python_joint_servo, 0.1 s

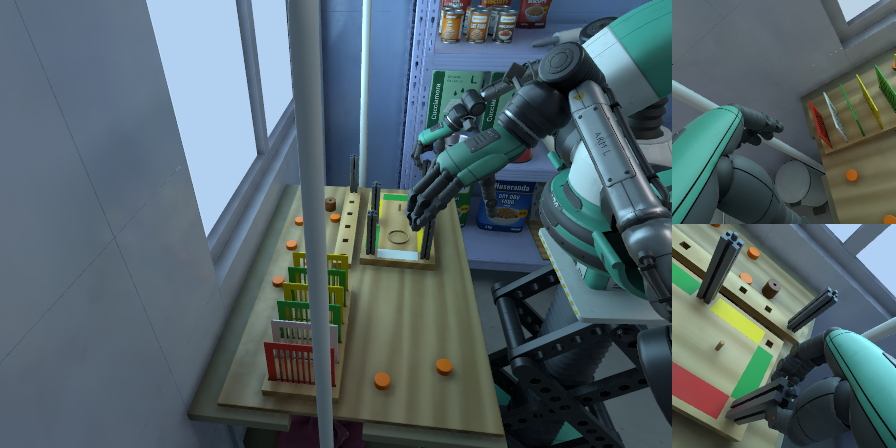R joints 53 129 -72 135 83 -24 20, 318 -441 161, 1 -1 -100, 100 -1 1, 19, tips 15 31 124, 24 65 125, 7 65 125, -10 43 56, -22 42 51. L joints 114 65 -62 134 91 -110 75, 348 200 418, 0 0 -100, -98 -18 0, 96, tips 15 12 123, 21 -106 124, 4 -106 125, -13 -107 122, -28 -104 102. Torso joints 276. Base. Camera 454 707 754, 11 -80 -59, -99 -12 -1
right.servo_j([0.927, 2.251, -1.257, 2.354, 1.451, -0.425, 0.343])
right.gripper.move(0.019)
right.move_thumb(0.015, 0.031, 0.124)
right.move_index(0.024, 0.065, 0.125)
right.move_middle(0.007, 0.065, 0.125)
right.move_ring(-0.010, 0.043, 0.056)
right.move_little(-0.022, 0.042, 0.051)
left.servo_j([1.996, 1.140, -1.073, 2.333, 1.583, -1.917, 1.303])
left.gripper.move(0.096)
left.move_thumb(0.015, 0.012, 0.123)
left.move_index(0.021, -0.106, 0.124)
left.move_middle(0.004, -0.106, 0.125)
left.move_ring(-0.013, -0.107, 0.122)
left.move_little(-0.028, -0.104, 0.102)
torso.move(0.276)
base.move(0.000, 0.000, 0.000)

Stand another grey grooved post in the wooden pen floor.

right.servo_j([0.919, 2.237, -1.278, 2.349, 1.411, -0.409, 0.368])
right.gripper.move(0.004)
right.move_thumb(0.016, 0.048, 0.119)
right.move_index(0.023, 0.058, 0.123)
right.move_middle(0.006, 0.056, 0.122)
right.move_ring(-0.011, 0.043, 0.056)
left.servo_j([1.997, 1.137, -1.074, 2.331, 1.582, -1.919, 1.304])
